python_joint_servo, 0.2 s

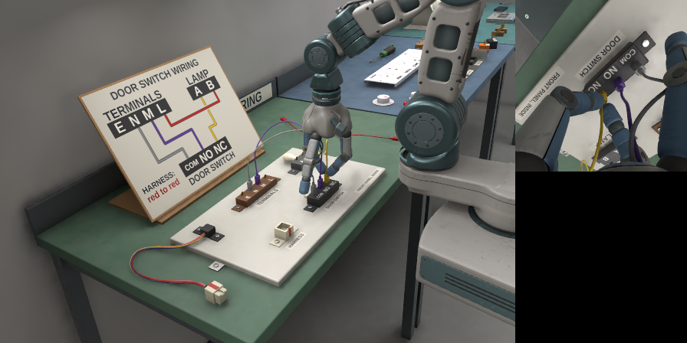R joints -11 -4 -15 143 0 52 5, 431 84 71, 0 0 -100, 99 17 0, 0, tips 0 -8 157, 101 0 155, 0 10 157, -101 0 155. Torso joints 557. Base. Camera -187 861 601, 65 -60 -47, -70 -71 -8
arm.servo_j([-0.188, -0.066, -0.257, 2.497, 0.003, 0.899, 0.085])
arm.gripper.move(0.000)
arm.move_thumb(0.000, -0.008, 0.157)
arm.move_index(0.101, 0.000, 0.155)
arm.move_middle(0.000, 0.010, 0.157)
arm.move_ring(-0.101, 0.000, 0.155)
torso.move(0.557)
base.move(0.000, 0.000, 0.000)

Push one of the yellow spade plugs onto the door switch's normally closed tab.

arm.servo_j([-0.191, -0.066, -0.236, 2.510, 0.002, 0.874, 0.087])
arm.move_thumb(0.000, 0.008, 0.147)
arm.move_index(0.101, 0.000, 0.154)
arm.move_middle(0.000, -0.016, 0.141)
arm.move_ring(-0.101, 0.000, 0.154)
